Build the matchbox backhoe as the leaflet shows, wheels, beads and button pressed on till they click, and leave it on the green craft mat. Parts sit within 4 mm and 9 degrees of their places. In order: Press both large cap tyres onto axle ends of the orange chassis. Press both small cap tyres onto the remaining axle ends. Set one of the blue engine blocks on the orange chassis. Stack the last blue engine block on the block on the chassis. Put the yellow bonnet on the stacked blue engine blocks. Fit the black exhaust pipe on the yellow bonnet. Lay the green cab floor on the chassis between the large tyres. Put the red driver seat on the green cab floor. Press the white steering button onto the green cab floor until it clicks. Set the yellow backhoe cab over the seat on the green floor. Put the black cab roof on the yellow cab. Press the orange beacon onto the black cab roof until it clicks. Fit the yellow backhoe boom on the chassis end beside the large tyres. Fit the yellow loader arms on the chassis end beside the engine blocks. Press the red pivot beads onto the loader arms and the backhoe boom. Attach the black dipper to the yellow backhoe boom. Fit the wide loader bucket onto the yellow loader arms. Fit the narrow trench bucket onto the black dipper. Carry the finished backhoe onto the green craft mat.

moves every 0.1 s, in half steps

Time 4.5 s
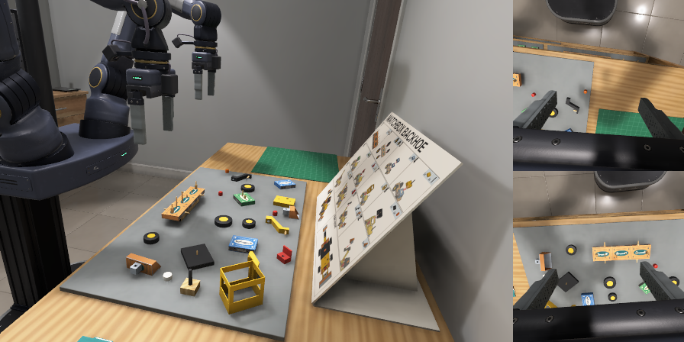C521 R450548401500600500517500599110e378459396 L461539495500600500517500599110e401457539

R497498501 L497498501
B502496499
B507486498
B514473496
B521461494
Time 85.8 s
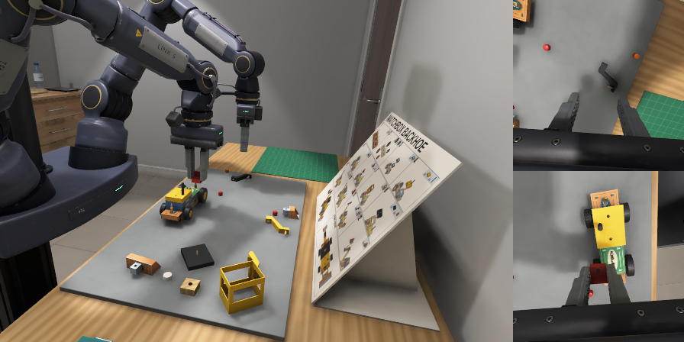C521 R467577419500600499403500526022e424486362 L496570466500600500507500600050e433474494

R472506526500490500500e509504505 L520494533500530500500
R486514510e509506503 L508496513
R495514502502498501500e506506502 L501498503501504498500
R498508499
hold
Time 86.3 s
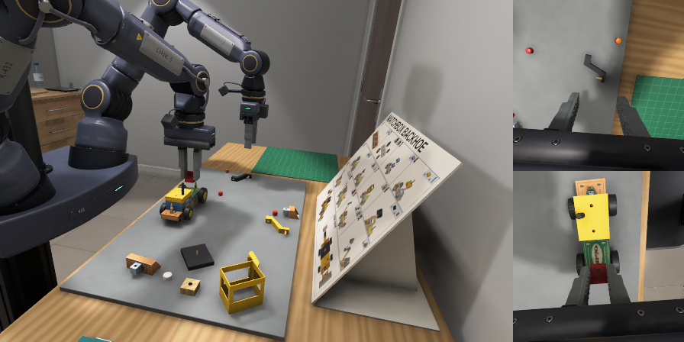C521 R463579423500600500402500521022e426487363 L499569470500600500521500598050e434475496

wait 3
R499500497
hold
R499500497
hold
hold
R498502499
R498506499
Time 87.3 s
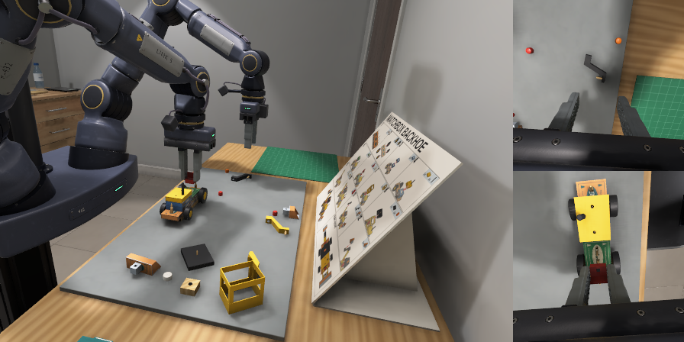C521 R463580422500600500402500521022e426487363 L499569470500600500521500598050e434475496

R499510497
R499512497
R498510499
R498508499
R498506499
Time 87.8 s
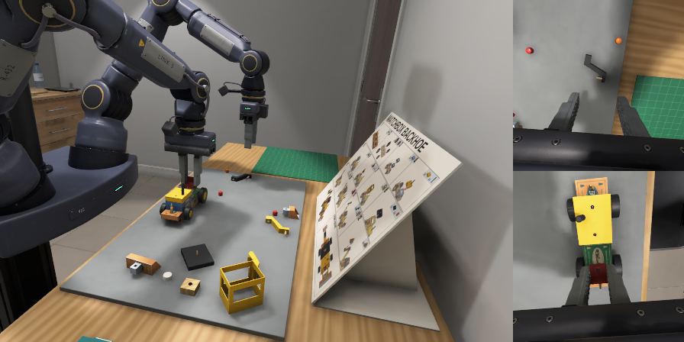C521 R464583422500600500402500521022e427488363 L499569470500600500521500598050e434475496

R498508499
R498506499
R498504499
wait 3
R498500499
hold
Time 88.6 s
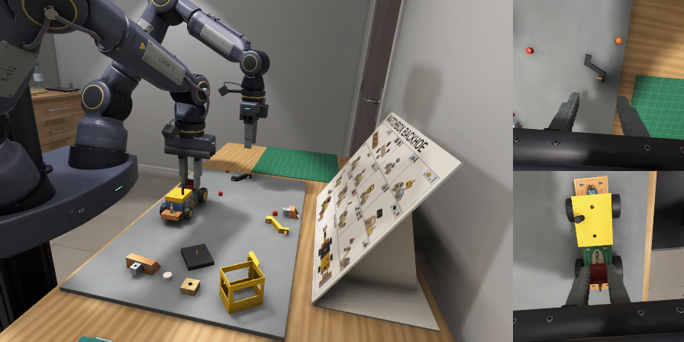C521 R464584422500600500402500521022e428489363 L499569470500600500521500598050e434475496

R498502499
R498502499500500500510
hold
hold
hold
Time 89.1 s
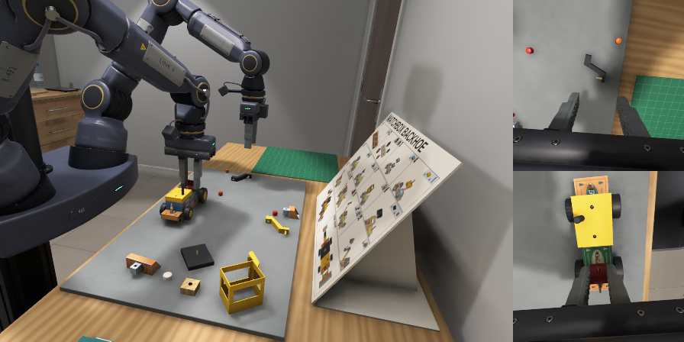C521 R463585422500600500402500521022e428489363 L499569470500600500521500598050e434475496

hold
hold
R498498499
R498488499
R498476499
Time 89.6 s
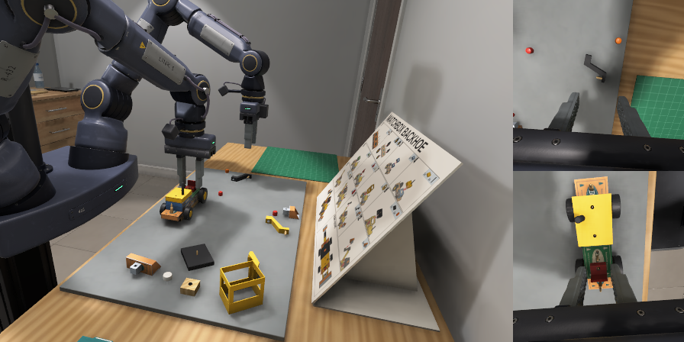C521 R464583422500600500402500521032e427489363 L499569470500600500521500598050e434475496

R498464499
R498452493500504500503
R500446470500514500500
R500448445500526500500
R500462432500536500500
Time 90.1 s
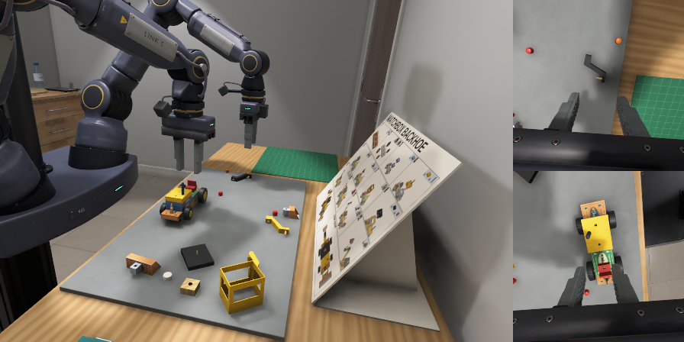C521 R464572416500600500405500531035e419483359 L499569470500600500521500598050e434475496

R502476427500544500500
R505488413500556500500
R504496398500570500500
R505500383500582500500e453488465
R505500377500586500500e457490466
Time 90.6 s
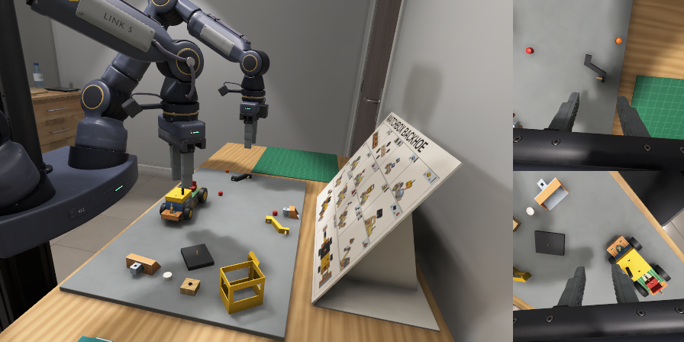C521 R465569387500600500445500584035e406478350 L499569470500600500521500598050e434475496

R505500381500582500500e462492474
R504502385500580500500
R503520399498568499500
R504542415498554499500
R503570431500540500500
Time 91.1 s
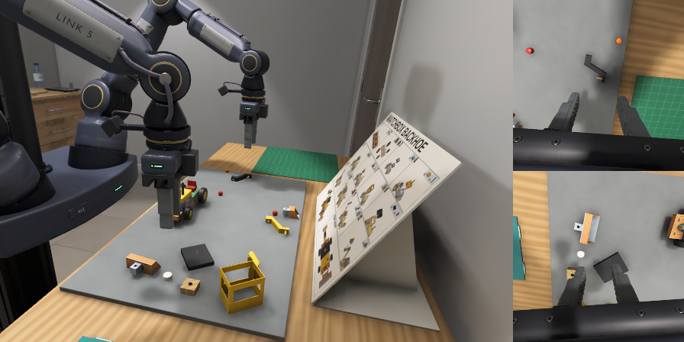C521 R467575360500600500505500600035e400477344 L499569470500600500521500598050e434474496

R501582448500528500500
R500570464500516500500
R499544478498508499500
R499518491498504499500
hold
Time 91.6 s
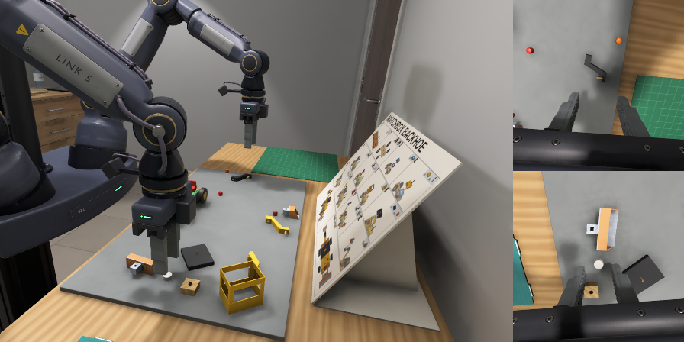C521 R467589352500600500517500598035e406483341 L499569470500600500521500598050e434474496

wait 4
R499498502
hold
hold
hold
R497504501
R497512501
R498522499
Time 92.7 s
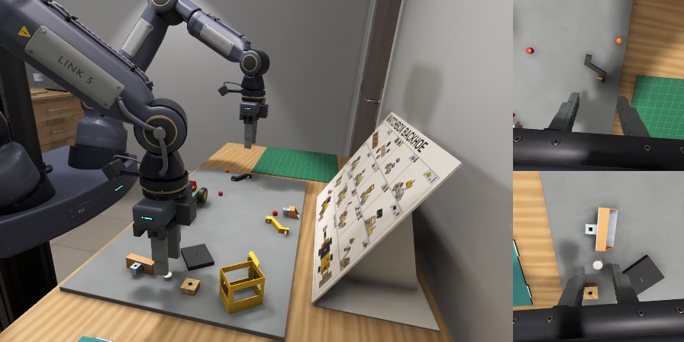C521 R467590353500600500517500598035e407483341 L499569470500600500521500598050e434474496

R496528499
R496526499
R498516499
R497508501
hold
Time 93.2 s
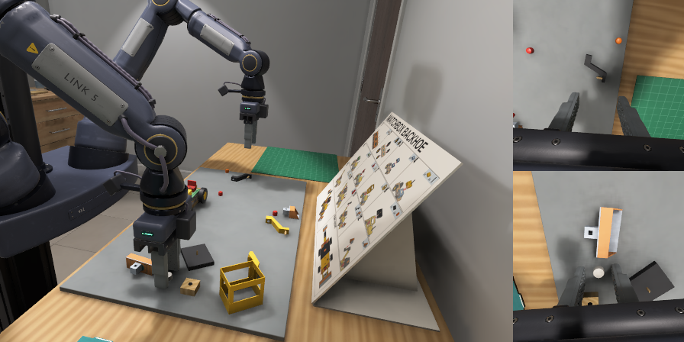C521 R467596352500600500517500598035e409485340 L499569470500600500521500598050e434474496

hold
R498498499500500500465
hold
hold
hold
hold
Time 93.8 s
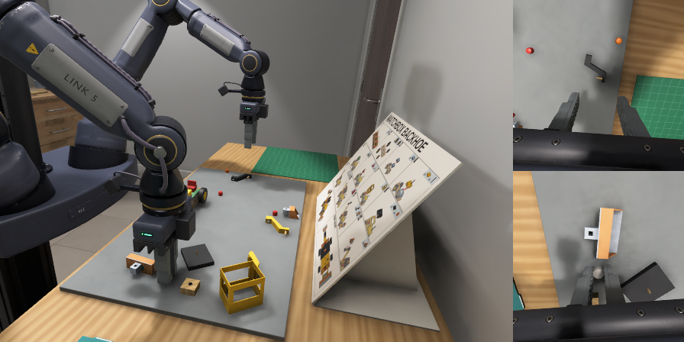C521 R467596352500600500517500598014e409485340 L499569470500600500521500598050e434474496

hold
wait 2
R499490502
R499480502
R499468504
R497456508501496498500
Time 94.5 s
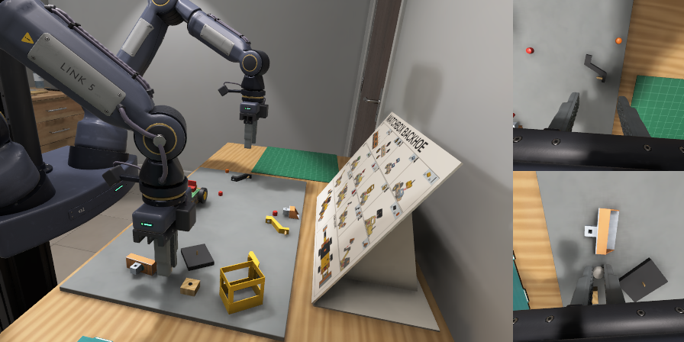C521 R467591353500600500517500599014e408484341 L499569470500600500521500598050e434474496

R496440518500490500500
R496426530500486500500
R497418545500476500500e471478511
R495422557500466500500
R494440572500454500500
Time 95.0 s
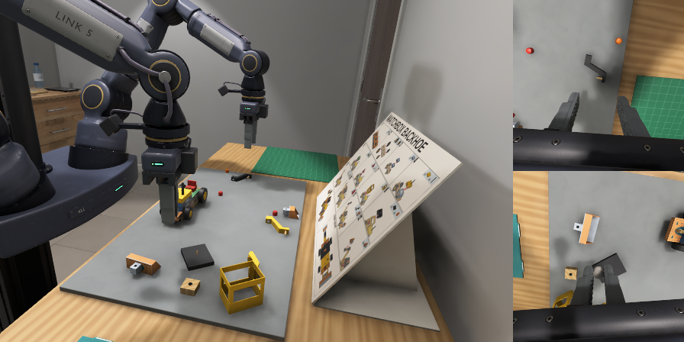C521 R466571364501600500494500600014e399477344 L499569470500600500521500598050e434475496

R491464586500440500500
R491486599499428502500
R490496609500420500500
R490500615500414500500
R489500611502416501500
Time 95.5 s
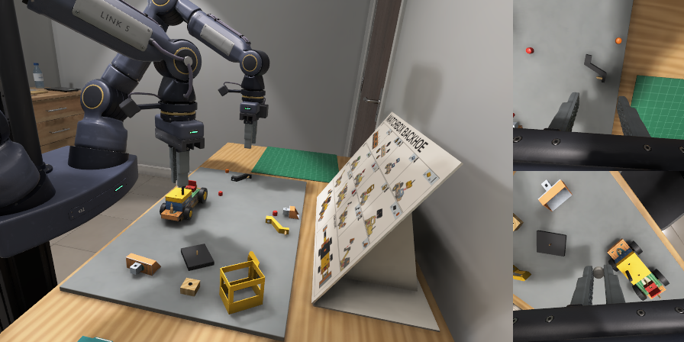C521 R464569392500600500430500571014e405477349 L499569470500600500521500598050e434475496

R492500597502428501500
R491502586501438498500
R493516576501450498500
R493530568500460500500e549528523
R496540554500470500500
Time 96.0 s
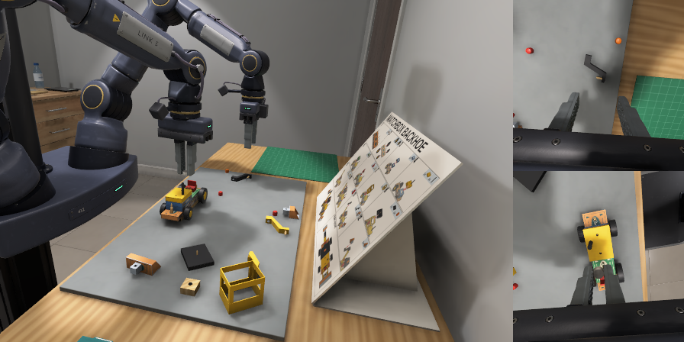C521 R463573414500600500404500528014e418482356 L499569470500600500521500598050e434475496

R495542539500480500500
R495534520502490501500
R498520506
R498508499501500498500
hold
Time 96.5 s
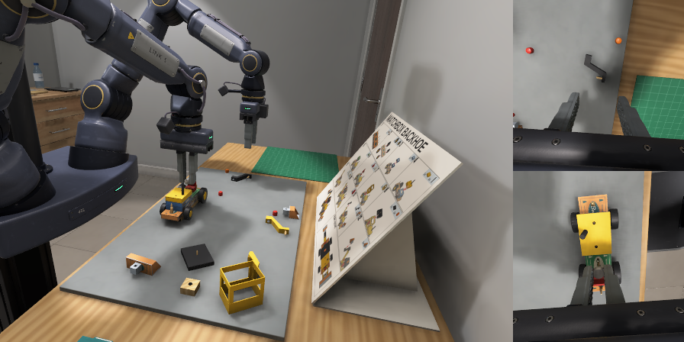C521 R463580418500600501402500521014e423486359 L499569470500600500521500598050e433475496

hold
hold
hold
R499498497
R499500497
R499500497
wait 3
R498502499
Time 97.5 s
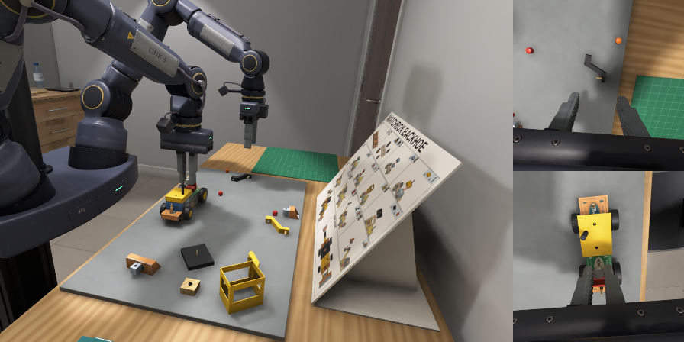C521 R463580418500600500402500521014e423486359 L499569470500600500521500598050e433475496

R496504499
R496508499
R498508499
R498508499
R497508501
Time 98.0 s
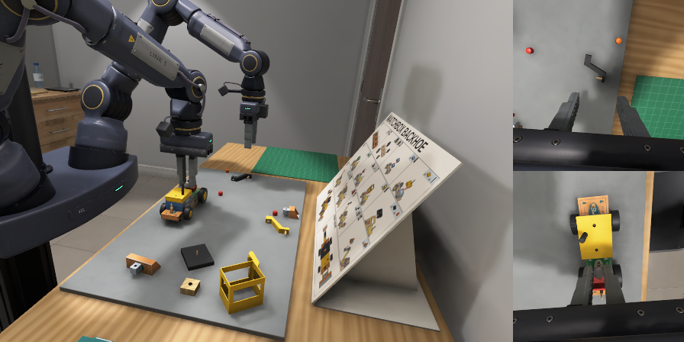C521 R462582417500600500402500521014e424487359 L499569470500600500521500598050e433475496

R497506501
R498504499
R498502499
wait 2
R498500499
R498504499
R498508499
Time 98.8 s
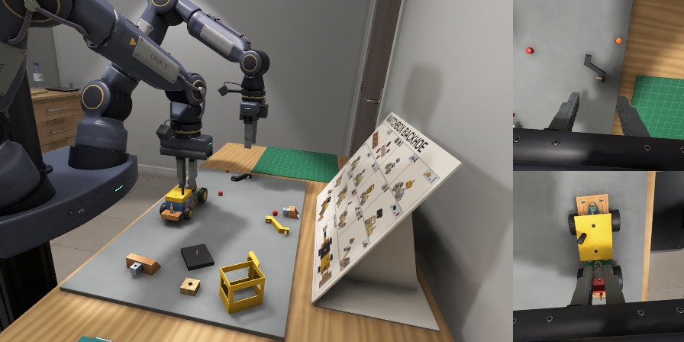C521 R462583418501600500402500521014e425487360 L499569470500600500521500598050e433475496

R498512499
R498514499
R498514499
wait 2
R498512499
R498508499
R498502499
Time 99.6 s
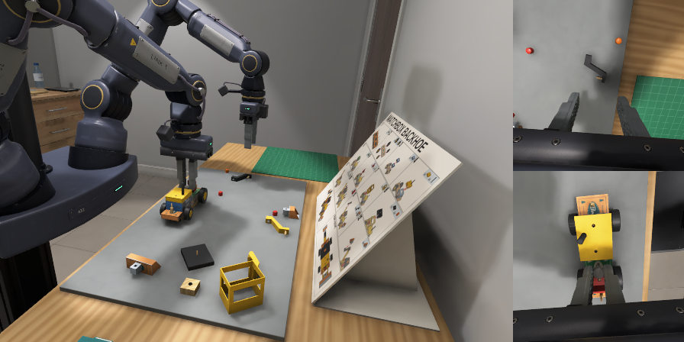C521 R462584418501600500402500521014e425487360 L499569470500600500521500598050e434475496

R498496499
R498492499
R498490499
hold
hold
hold
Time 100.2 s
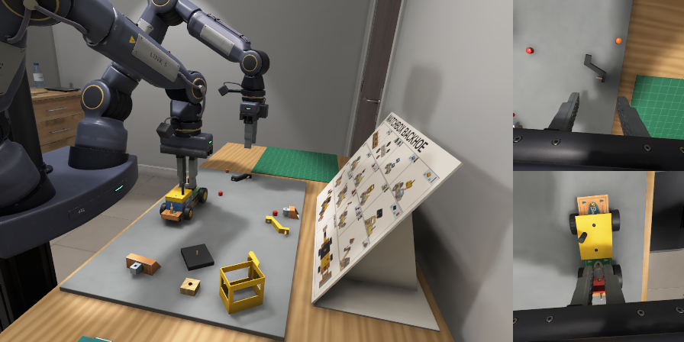C521 R463582418500600500402500521014e424487360 L499569470500600500521500598050e433475496

R498502499
R498504499
R498504499
R498504499500500500511
hold
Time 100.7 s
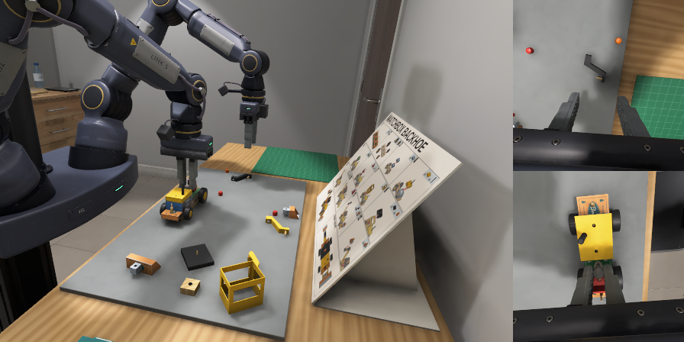C521 R463584418500600500402500521014e425487360 L499569470500600500521500598050e433475496

hold
hold
R498498499
R498488499
R499476497
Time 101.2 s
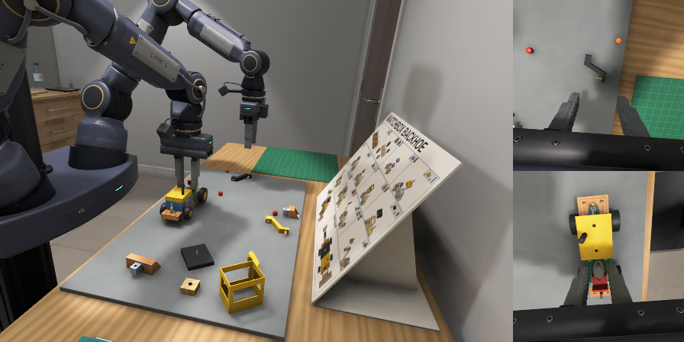C521 R463582417500600500402500521025e424487360 L499569470500600500521500598050e433475496

R501464490500502500500
R510454476500506500539
R523452453500512500500
R532456433500518500500
R536470428500522500500
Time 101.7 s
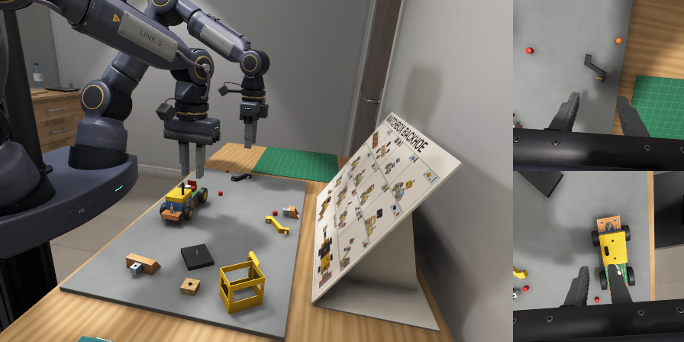C521 R469570406501600501405500532032e418483354 L499569470500600500521500598050e433475496

R536488428500524500500
R542498417500530500500e498512470
R550498405500536500500
R554500394500540500500
R555500392500540500500
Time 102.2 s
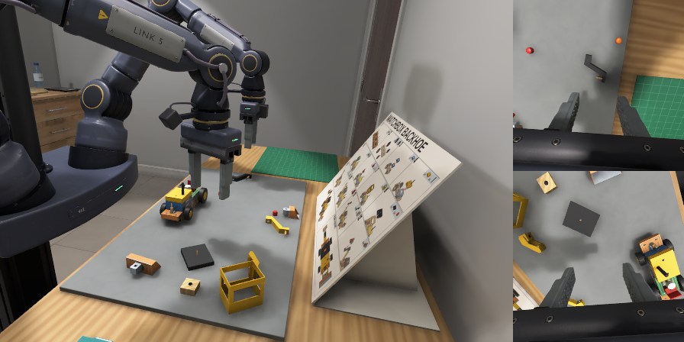C521 R482570381500600501420499560064e416486347 L499569470500600500521500598050e434474496

R555500392498540499500
R553498396498540499500
R546498410498534499500
R540504423500528500500
R538522428500524500500
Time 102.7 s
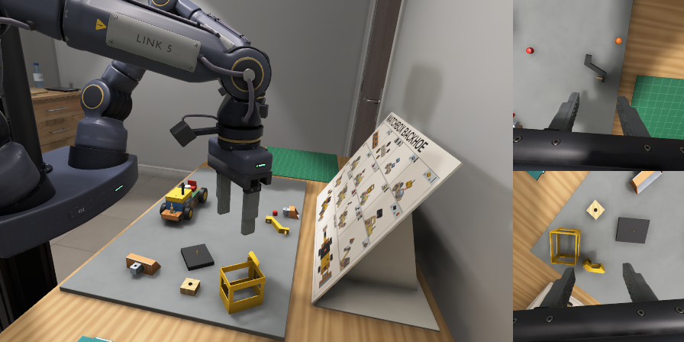C521 R495571355500600501444499583064e420492342 L499569470500600500521500598050e433474496

R535540430498520499500
R529544442498516499500
R520534460499510497500
R510518478499506497500
hold
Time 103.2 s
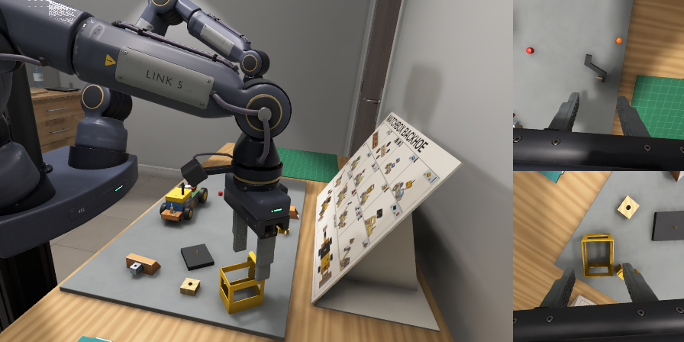C521 R501580344500600500453500588064e425500340 L499569470500600500521500598050e433474496

R497498501500500500500
hold
hold
R499502502
R499510502
R498520499500502500500
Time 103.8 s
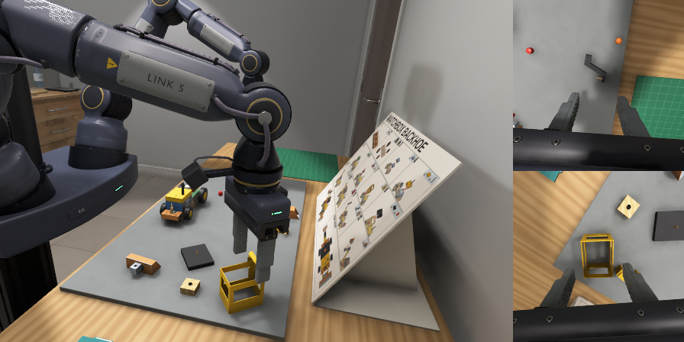C521 R501581344500600500453500588064e426501340 L499569470500600500521500598050e433474496

R498528499500504500500e505518491
R498532499500504500500
R497536501500504500500
R496534499500504500500
R496532499500504500500
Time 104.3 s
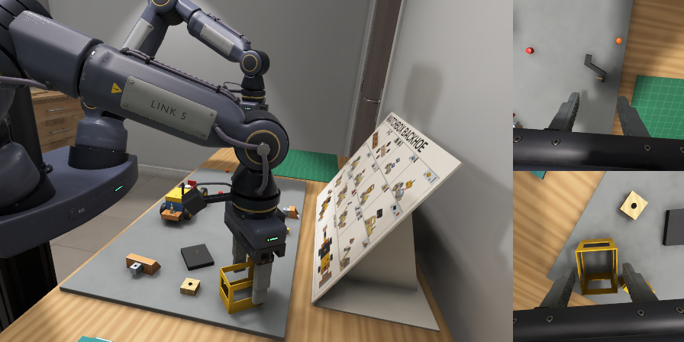C521 R501591344499600500457500590064e427505338 L499569470500600500521500598050e433474496

R498522499501504498500
R499512502
R499504502
hold
hold
R498498499500500500477
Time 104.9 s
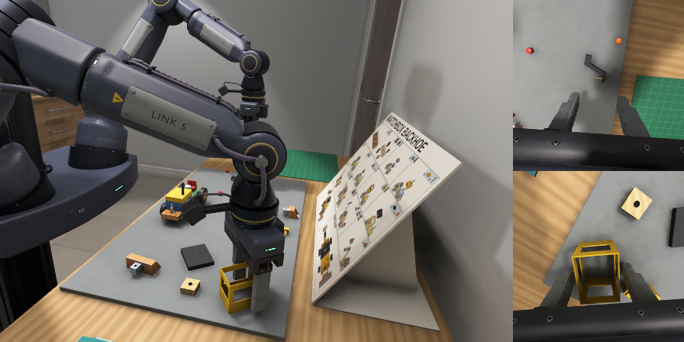C521 R501594344500600501458500591064e428506338 L499569470500600500521500598050e433474496

hold
hold
hold
hold
hold
R497498501498500499497
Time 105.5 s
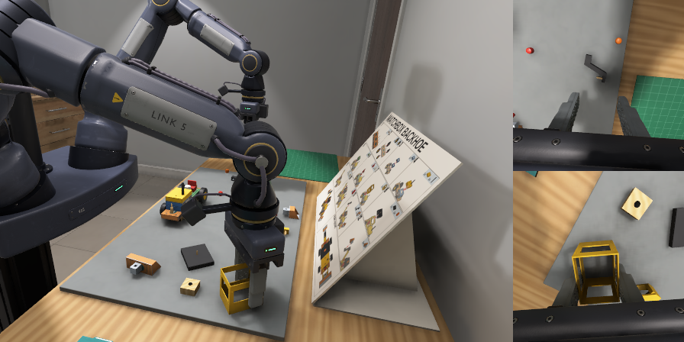C521 R501594344500600501458500591043e428506338 L499569470500600500521500598050e433474496

hold
R497498501500500500500
hold
hold
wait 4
R497488501
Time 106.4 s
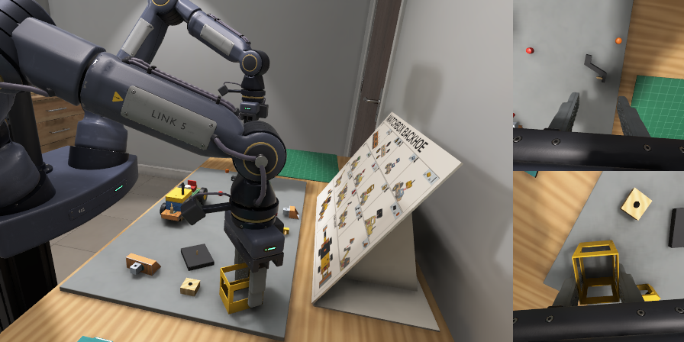C521 R501593344500600500458500591043e428506338 L499569470500600500521500598050e433474496

R497478503
R495466507500502500500
R494456511500506500500
R488438521500514500500
R480420533500522500500
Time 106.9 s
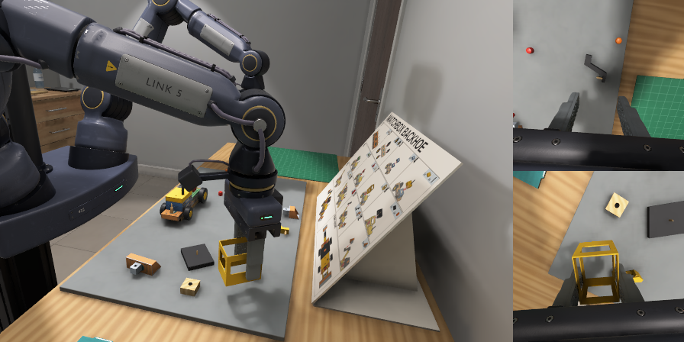C521 R499581347500600500465500594043e425500340 L499569470500600500521500598050e433474496

R473412548500532500500
R467416558500544500500
R461440569500558500500
R455466580500570500500
R453486587500580500500e478464533
